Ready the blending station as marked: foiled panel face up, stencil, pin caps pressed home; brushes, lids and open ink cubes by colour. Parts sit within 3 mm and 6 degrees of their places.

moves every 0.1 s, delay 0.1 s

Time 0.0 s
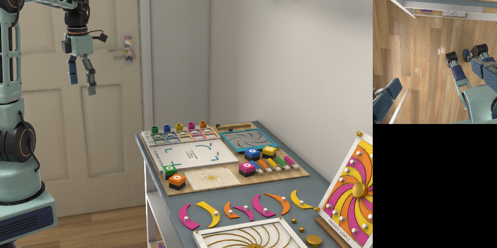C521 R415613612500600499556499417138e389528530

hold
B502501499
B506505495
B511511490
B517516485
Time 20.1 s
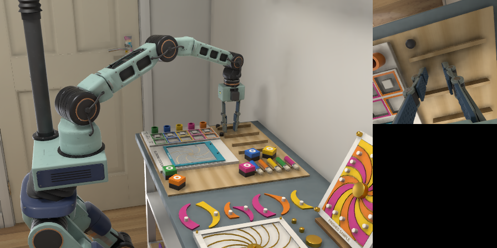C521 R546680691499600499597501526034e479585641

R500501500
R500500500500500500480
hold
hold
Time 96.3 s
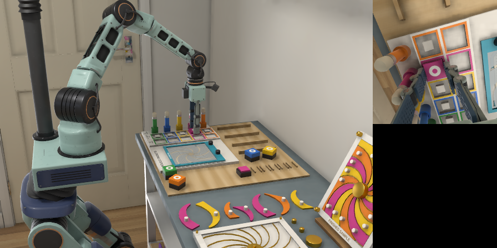C521 R509675681499600499526499403039e443558647

R500500500500500500504
hold
hold
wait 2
R501489499
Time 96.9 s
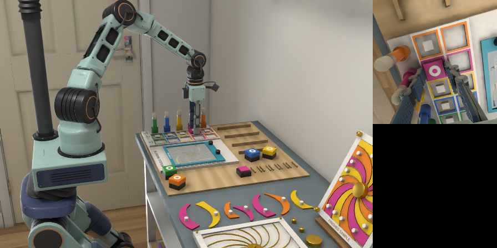C521 R509675681499600499526499403044e443558647

R503478497
R515474485500498500500
R528477471500495500512
R538485461500494500500e519495485
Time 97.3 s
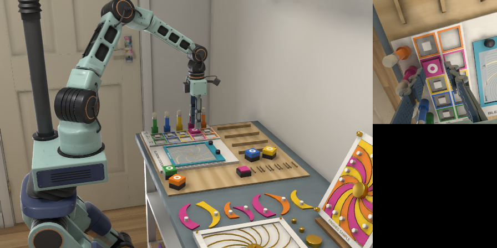C521 R513666677499600499528499404044e445554642

R542492456500494500500e524500486
R541497456500494500500e527503486
R542497456500493500500e528505485
R543496456500493499500
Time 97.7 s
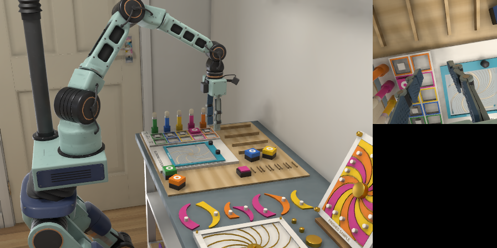C521 R531662657499600500538500407056e457554635

R542496457500494499500
R541496456500494500500
R541497456500494500500
R536502462500494499500
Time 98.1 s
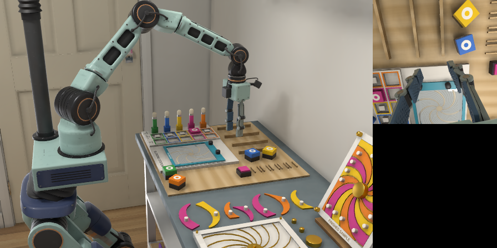C521 R549661638498600500547501412056e470559627

R529509470499495499500
R517516483
R507520493
R501514499500500499500
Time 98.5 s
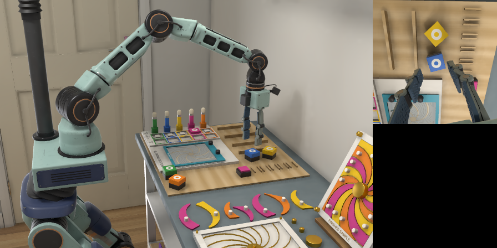C521 R560666626499600499552500414056e478565623

hold
hold
hold
R500506500e501504504
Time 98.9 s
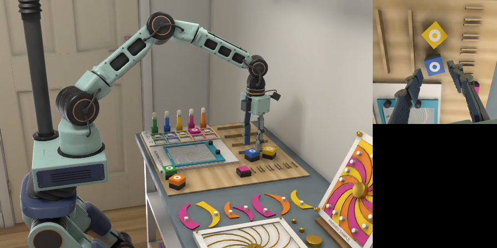C521 R559668626499600499552500414056e478565623

R501512500
R500513501
R500509500
R500505500
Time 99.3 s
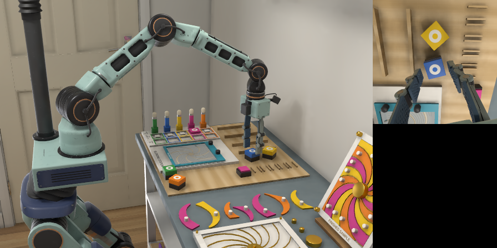C521 R560672627499600499552500414056e479567624

R500502500
R500501500
R500500500500499500481
hold
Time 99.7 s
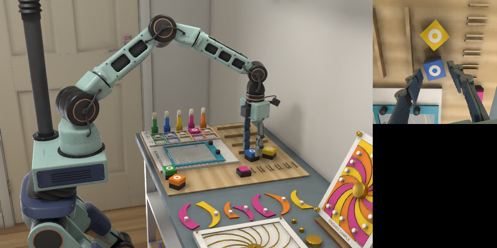C521 R560673627499600499552500414055e480567624

hold
hold
hold
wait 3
R498487501
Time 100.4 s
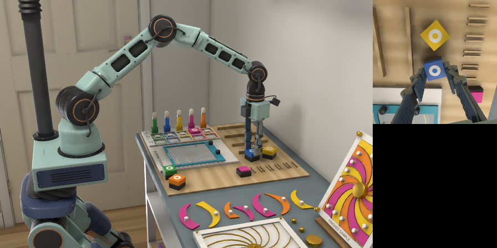C521 R560673627499600499552500415039e480567624

R493474504500501500500
R474475516500503500500
R454487529500505500500
R443494535500506500500
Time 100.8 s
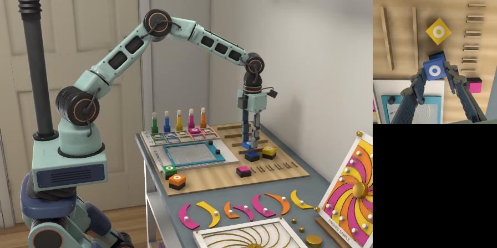C521 R555665630499600500551500414039e474561625

R440498536500506501500e456477515
R440500536500506501500
R440500537499506501500
R442500536500506501500
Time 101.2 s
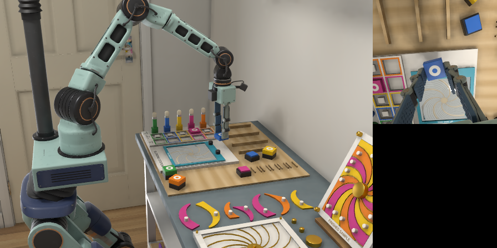C521 R526664648501600500541499409039e449548632

R442500537500506501500
R442500536500506501500
R443501535500506501500e466493504
R448503531500506501500e470497506
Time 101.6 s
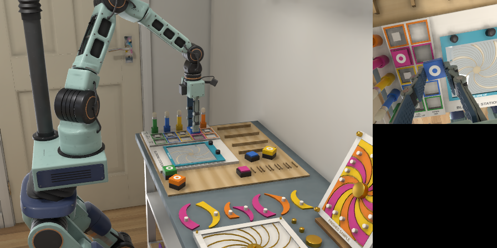C521 R503664662500600499534499406039e437544633

R455507528500505501500e476499506
R471516518e489504509
R487522508501501501500e499508511
R497516502501501501500e503506507
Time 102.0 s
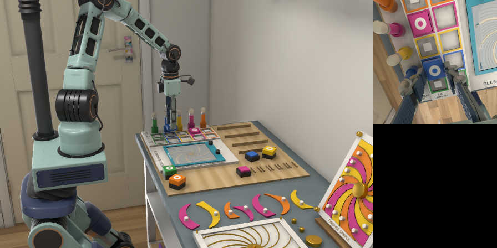C521 R484669674500600499527499404039e427545638

R500505500
hold
hold
R501502500
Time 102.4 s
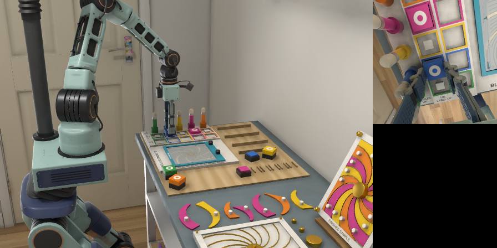C521 R484672675499600499526499404039e427545638

R500505500
R500507500
R500507500
hold
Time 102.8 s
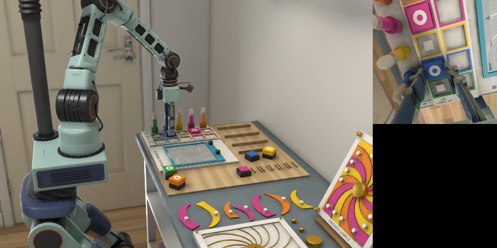C521 R484674675499600499527499404039e428546639

hold
hold
R500500500500500500510
R500500500500500500504
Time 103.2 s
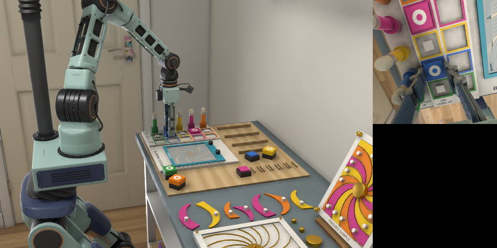C521 R484675675499600499527499404040e428546639

hold
hold
hold
hold
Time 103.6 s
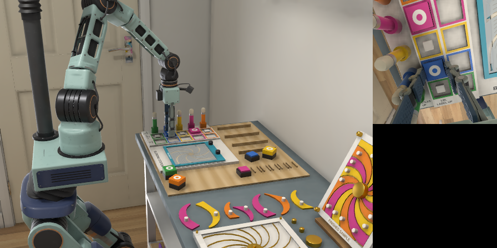C521 R484675675499600499527499404044e428546639

hold
hold
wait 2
R501486499
R506474497500499500500
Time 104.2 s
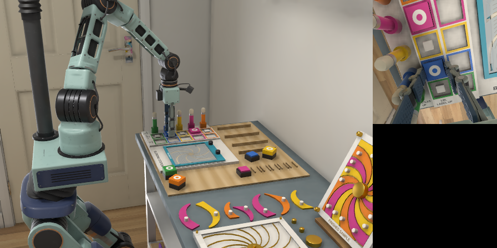C521 R484674674499600499527499404044e428546639

R525474488500494500500
R547481479500489500512
R560489473500487500500
R563494471500487500500
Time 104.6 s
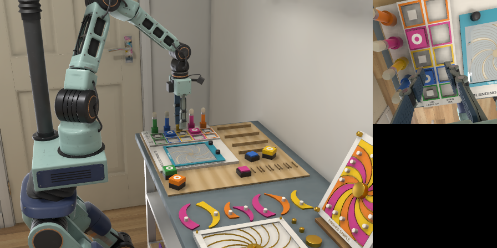C521 R501663666499600500539500408049e436544634

R562497472500486500500e538513501
R562497472500486500500
R562497472500486499500
R561498472500486499500
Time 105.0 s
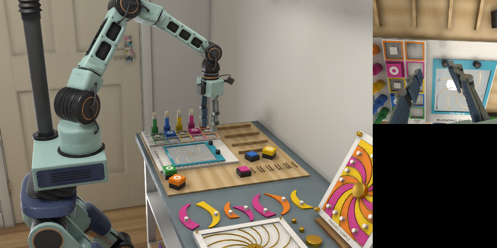C521 R525662655498600500556501417056e450549633

R563497471500486499500
R563497471500487499500
R562497472500487499500
R561498473500486499500
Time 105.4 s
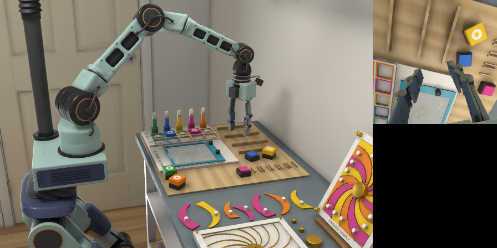C521 R555661641498600499573501432056e474562626

R557502474500487499500
R549506478501490499500
R529515488501494499500
R513522496
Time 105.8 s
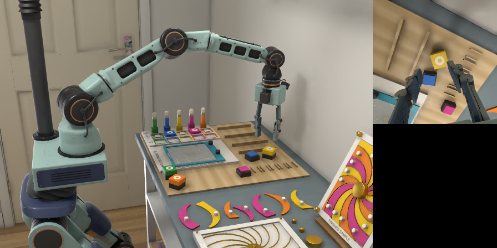C521 R575664631498600500583502444056e491579618

R504515501500499498500
hold
hold
hold
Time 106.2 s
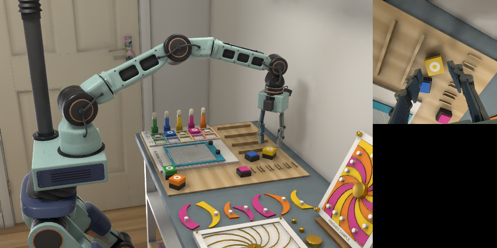C521 R576668631499600500584501445056e492581618

R500506500e500504505
R500512500e501507505
R500513501e502506502
R500509500
